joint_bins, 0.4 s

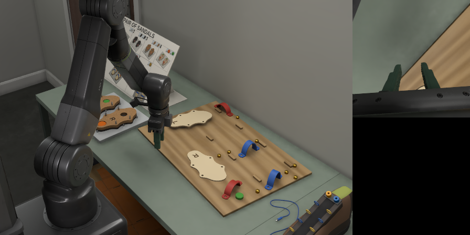R joints -26 42 103 1 35 -104, 463 131 83, 0 1 -100, 77 64 0, 38. Torso joints 496. Base. Camera -298 -968 1071, 50 66 -55, 79 -61 -1

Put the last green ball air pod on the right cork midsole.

182 130 123 128 132 74 89 128 128 128 128
